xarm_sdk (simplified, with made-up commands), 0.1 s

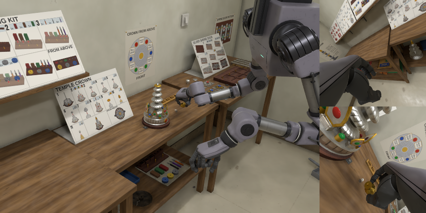R 301 -478 73, -21 -44 -87, 79 -60 12, 12, tips 13 27 124, 22 64 125, 5 43 68, -11 40 60, -27 37 54. L 297 288 197, 6 6 -100, -100 5 -5, 40, tips 15 -19 124, 23 -75 125, 5 -74 125, -11 -40 66, -27 -38 59. Base. Camera 499 1170 888, -3 -89 -45, -100 1 5
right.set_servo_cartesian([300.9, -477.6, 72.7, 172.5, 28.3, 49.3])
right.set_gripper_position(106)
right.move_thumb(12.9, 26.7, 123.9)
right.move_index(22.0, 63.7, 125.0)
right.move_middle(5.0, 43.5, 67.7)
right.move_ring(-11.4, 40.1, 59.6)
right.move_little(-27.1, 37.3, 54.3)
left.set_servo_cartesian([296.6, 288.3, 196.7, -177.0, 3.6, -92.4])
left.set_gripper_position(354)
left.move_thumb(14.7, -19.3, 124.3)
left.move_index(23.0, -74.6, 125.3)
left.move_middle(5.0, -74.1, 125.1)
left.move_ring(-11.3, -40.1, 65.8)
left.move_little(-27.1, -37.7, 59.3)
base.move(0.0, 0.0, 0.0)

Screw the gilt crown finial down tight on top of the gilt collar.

right.set_servo_cartesian([337.6, -475.8, 114.9, 174.5, 14.5, 48.5])
right.set_gripper_position(2)
right.move_thumb(18.1, 51.6, 115.9)
right.move_index(20.1, 40.7, 115.0)
right.move_middle(5.0, 43.5, 65.7)
right.move_ring(-11.4, 41.1, 57.6)
right.move_little(-27.1, 38.3, 52.9)
left.set_servo_cartesian([296.7, 288.4, 196.8, -177.0, 3.7, -92.4])
left.set_gripper_position(358)
left.move_thumb(14.8, -19.3, 124.4)
left.move_ring(-11.5, -40.0, 65.9)
left.move_little(-27.5, -38.0, 58.5)
base.move(0.1, 0.0, 0.0)
